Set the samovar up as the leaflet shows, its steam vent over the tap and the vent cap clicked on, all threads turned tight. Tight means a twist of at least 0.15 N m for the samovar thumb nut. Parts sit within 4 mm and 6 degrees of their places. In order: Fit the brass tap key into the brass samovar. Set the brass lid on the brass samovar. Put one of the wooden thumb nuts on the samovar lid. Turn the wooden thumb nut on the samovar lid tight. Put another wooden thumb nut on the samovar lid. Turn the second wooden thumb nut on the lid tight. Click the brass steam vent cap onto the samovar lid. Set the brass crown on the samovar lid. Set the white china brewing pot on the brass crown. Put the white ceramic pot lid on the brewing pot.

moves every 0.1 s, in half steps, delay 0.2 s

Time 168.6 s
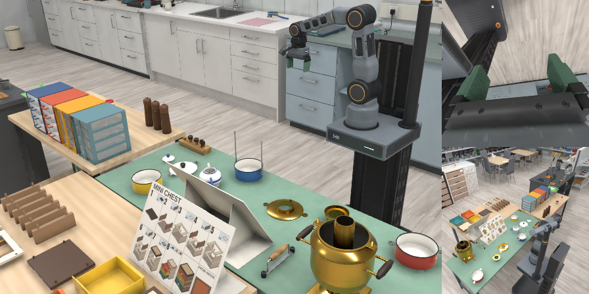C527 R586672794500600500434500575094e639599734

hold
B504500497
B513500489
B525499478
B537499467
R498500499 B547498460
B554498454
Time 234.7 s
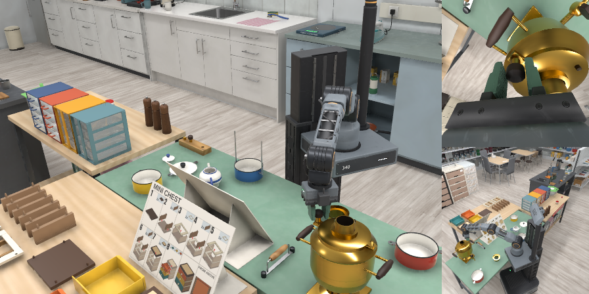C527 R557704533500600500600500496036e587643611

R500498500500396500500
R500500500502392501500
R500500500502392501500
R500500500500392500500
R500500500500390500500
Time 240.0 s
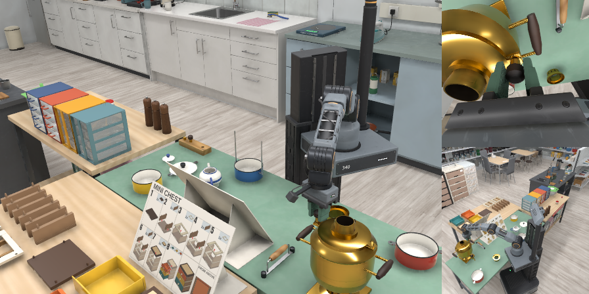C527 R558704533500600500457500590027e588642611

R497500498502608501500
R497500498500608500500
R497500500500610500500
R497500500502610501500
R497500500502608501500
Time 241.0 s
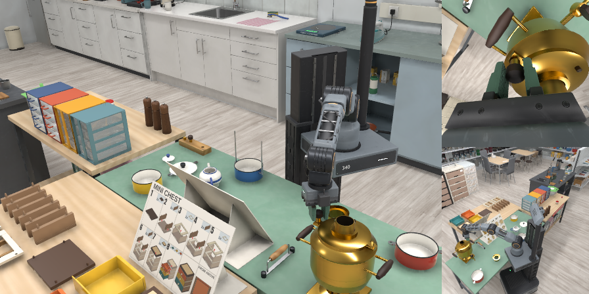C527 R557705533500600500600500496034e587643611

R501500498500398500500
R500500500500392500500
R502500501500390500500
R502498501502390501500
R500500500502390501500
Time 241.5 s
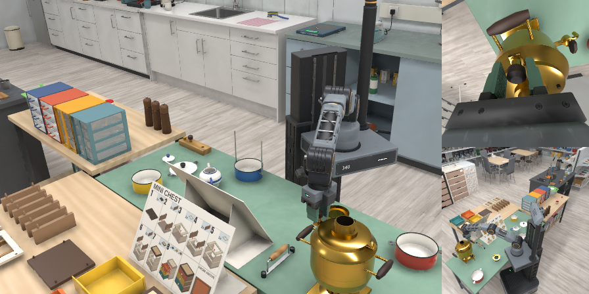C527 R557705533500600500568500573034e587643611

R500500500500392500500
R500500500500392500500
R500500500500392500500
R500500500501392498500
R500500500501392498500
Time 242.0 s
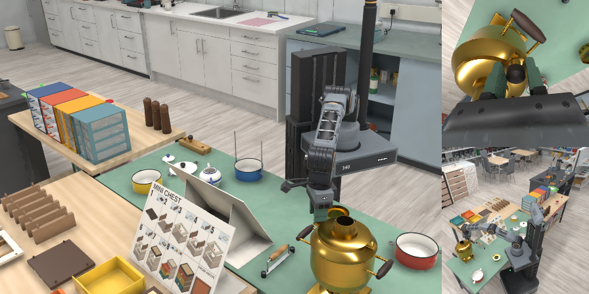C527 R557704533500600500470500595034e588642611

R500500500500392500500
R500500500500390500500
R500500500500392500500
R500500500500392500500
R500500500500392500500
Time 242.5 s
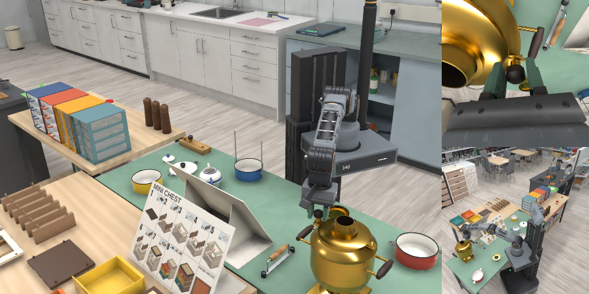C527 R557705533500600500402500522034e587643611

R500500500500392500500
R500500500500392500500
R500500500500390500500
R500500500500392500500
R500500500500392500500
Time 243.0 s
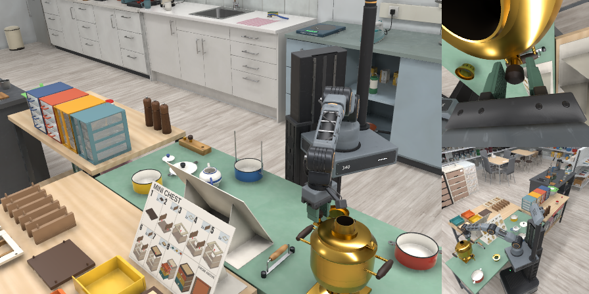C527 R557705533500600500432500426034e587643611

R500498500500392500500
R500498500500392500500
R500500500500392500500
R500500500500392500485
R500500500500390500500
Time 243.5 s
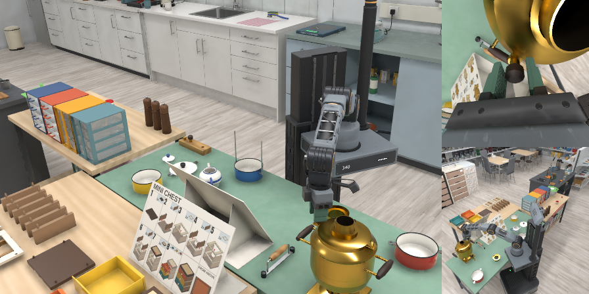C527 R557704533500600500529500404034e587643610

R500500500500400500500
R500500500500438500500
hold
hold
hold
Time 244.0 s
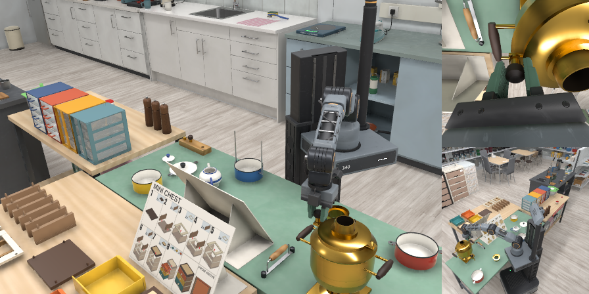C527 R557704533500600501584500446027e587643610

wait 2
R500500500500546500500
R500500500500592500500
R500500500498608499500
R500500500500608500500
R500500500500608500500
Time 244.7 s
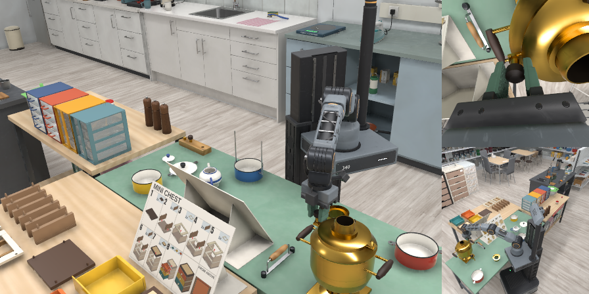C527 R557704533500600501552500414027e587643611

R501500498499610502500
R501500498499608502500
R501500498500608500500
R501500498500608500500
R500500497499608502500
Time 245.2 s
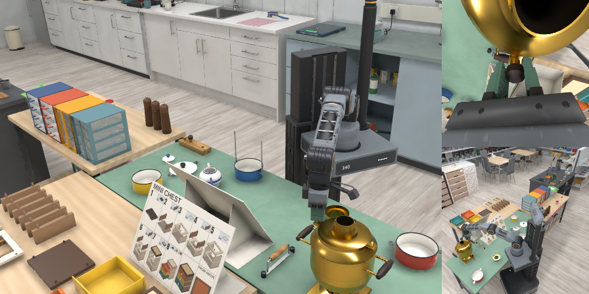C527 R557705533500600500452501412027e587643611

R500500497499610502500
R500500497499610502500
R500500497499608502500
R498500496499608502500
R498500496500608500500
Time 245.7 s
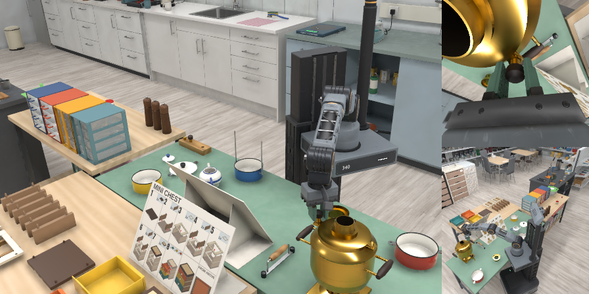C527 R557705533501600500400501498027e587642611

R498500496502608501500
R498500496502608501500
R498500496499608502500
R497500498499610502500
R497500498500610500500
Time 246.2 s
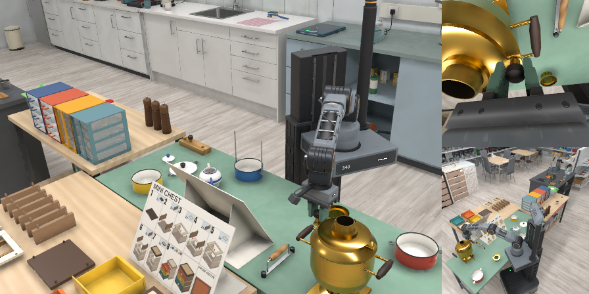C527 R558705533500600500448500585027e588642611

R497500498500610500500
R497500498500608500500
R498500499500608500500
R497500500500608500500
R497500500502608501500
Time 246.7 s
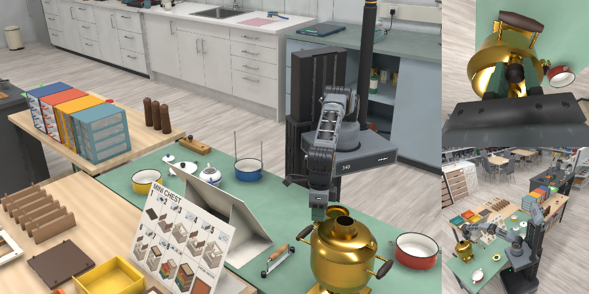C527 R558705533500600500548500588027e588643611

R497500500502608501510
R497500500500610500507
R499500502500592500500
R499500502500516500500
R500500500500434500500
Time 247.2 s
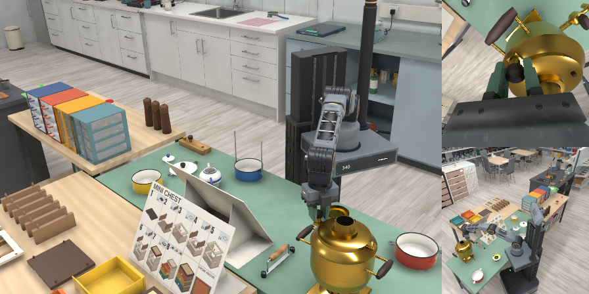C527 R557705533500600500600500504033e587643611

R500500500500398500500
R500500500500390500500
R500500500500390500500
R500500500500390500500
R500500500500392500500
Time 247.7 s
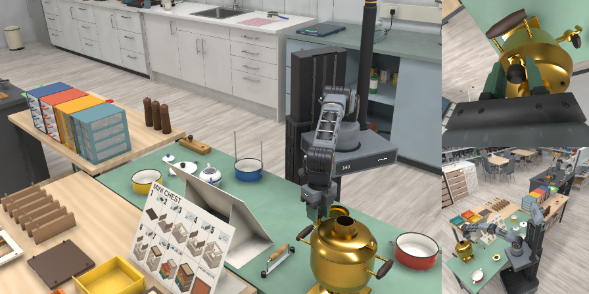C527 R557705533500600500568500574034e587643611

R500500500500392500500
R500500500500390500500
R500500500500390500500
R500500500500390500500
R500500500500392500500
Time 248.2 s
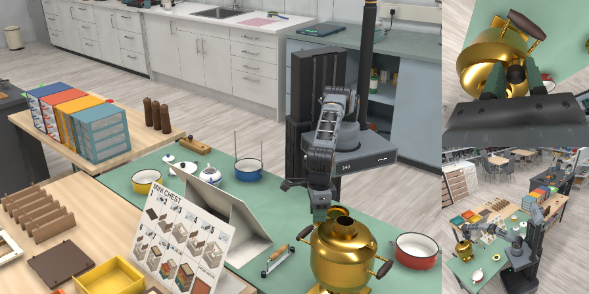C527 R557705533500600500480500598034e587643611

R500500500500392500500
R500500500500392500500
R502500501500390500500
R502500501500390500500
R500500500500392500500
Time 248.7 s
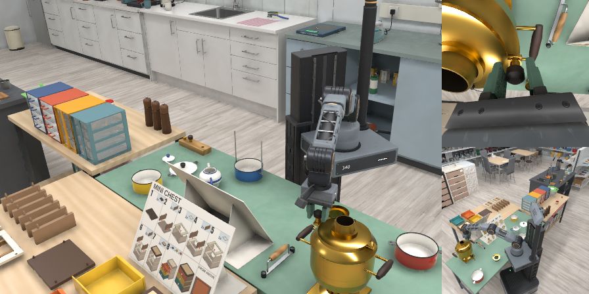C527 R557705533500600500405500532034e587643611

R500500500500392500500
R500500500500392500500
R500498500500392500500
R500500500500392500500
R500500500500390500500
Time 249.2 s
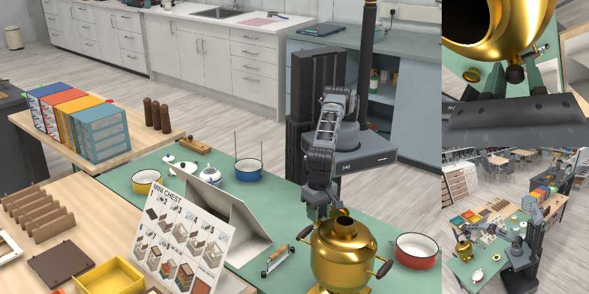C527 R557705533500600500425500434034e587643611

R500500500500390500500
R500500500500392500500
R500500500500392500500
R501500498498390499485
R501500498498392499500
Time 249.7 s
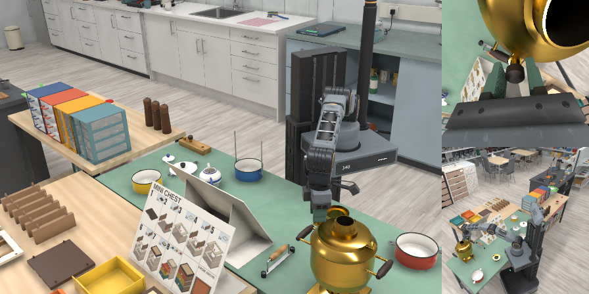C527 R557705533500600501519501402034e587643610

R500500500500398500500
R499500502500438500500
R500500500500480500500
hold
hold
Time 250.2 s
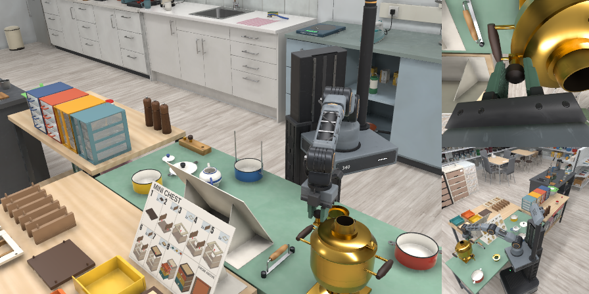C527 R557705533500600500584500445027e587643610

hold
hold
R500500500500544500500
R500500500500586500500
R500500500500600500500
R500500500500602500500
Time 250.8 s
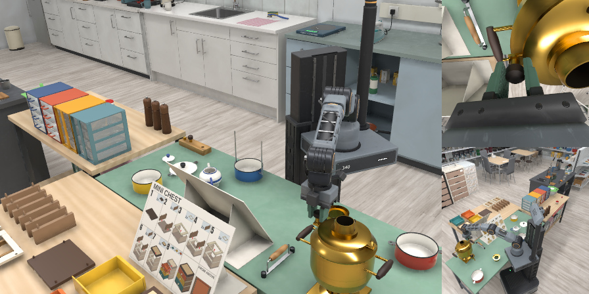C527 R557705533500600500562500422027e587643611

R500500500500602500500
R500500500500602500500
R501500498500602500500
R501500498500600500500
R501500498500600500500
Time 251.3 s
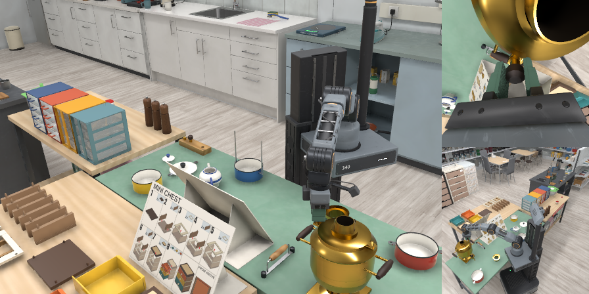C527 R557705533501600500469500405027e587643611

R500500497500602500500
R500500497500602500500
R500500497500602500500
R500500497500602500500
R500500497500602500500
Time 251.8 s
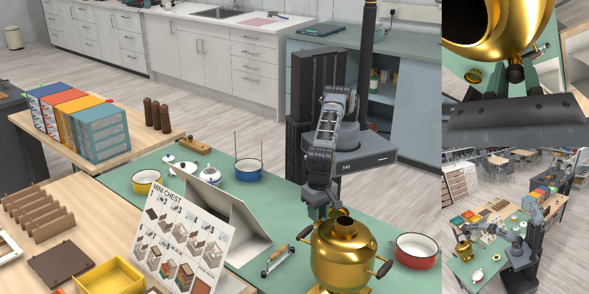C527 R557705533500600500404500472027e587642611

R500500497500600500500
R500500497500600500500
R500500497500602500500
R498500496500602500500
R497500498500602500500
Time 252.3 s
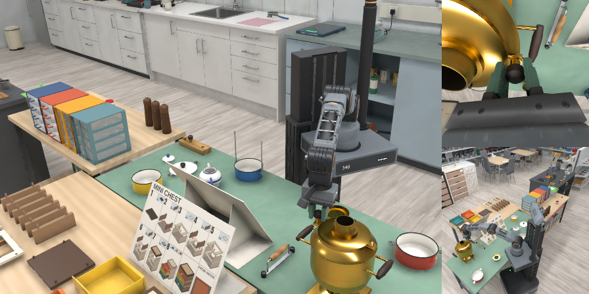C527 R558705533500600500423500563027e588642611

R497500498500602500500
R497500498500602500500
R498500499500602500500
R498500499500602500500
R498500499500602500500
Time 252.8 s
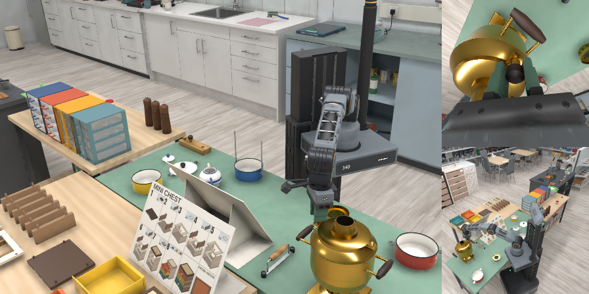C527 R558705533500600500509500600027e588643611

R498500499500602500500
R498500499500602500500
R497500500500602500500
R497500500500602500510
R497500500500602500507
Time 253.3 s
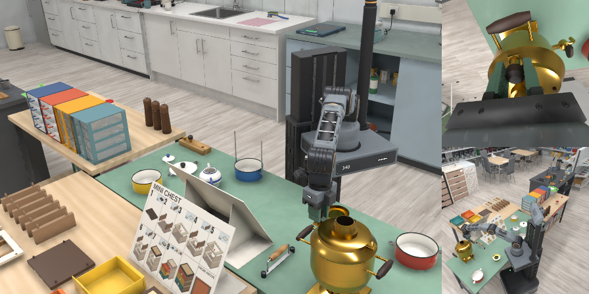C527 R557705533500600500588500548027e588643610

R497500500500586500500
R500500500500512500500
R500500500500432500500
R500500500500396500500
R500498500500392500500
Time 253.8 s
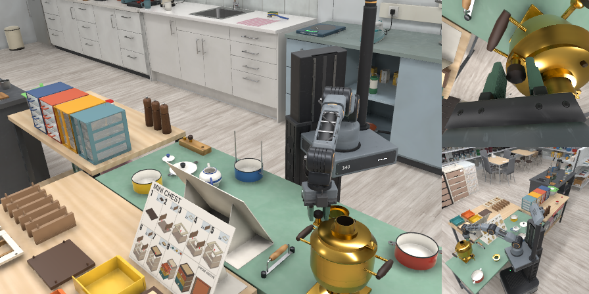C527 R557705533500600500598500519034e587643610

R500500500500392500500
R500500500500392500500
R500500500500390500500
R500500500500392500500
R500500500500392500500
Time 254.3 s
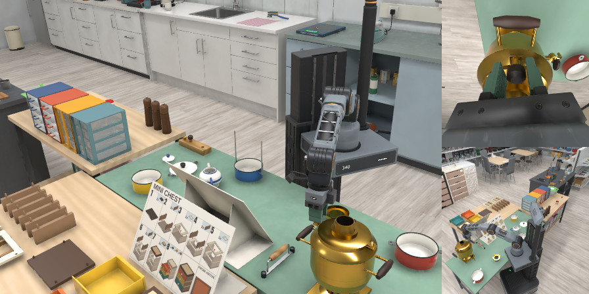C527 R557705533500600500533500595034e587643611

R500500500500390500500
R500500500500390500500
R500500500500392500500
R500498500500392500500
R500498500500390500500
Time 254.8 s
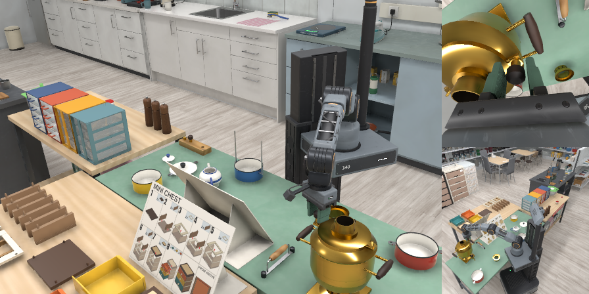C527 R557705533500600500435500576034e588643611

R500500500500392500500
R500500500500392500500
R500500500500392500500
R500500500500390500500
R500500500502390501500
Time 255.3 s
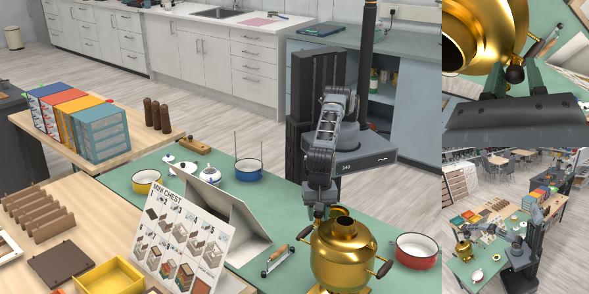C527 R557705533500600499402500482034e587643611

R500500500502392501500
R502500501500392500500
R502500501500392500500
R500500500500390500500
R500500500500392500500
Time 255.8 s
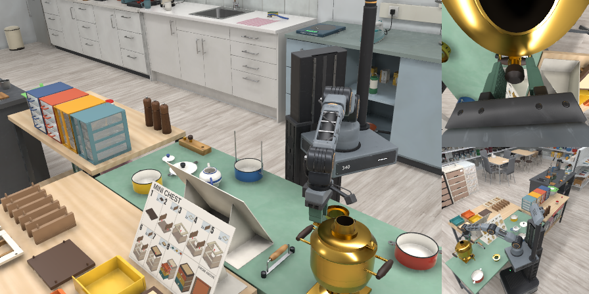C527 R557705533500600500477500403034e587643611

R500500500500392500500
R500500500500392500485
R500500500500390500500
R500500500500400500500
R500500500500438500500
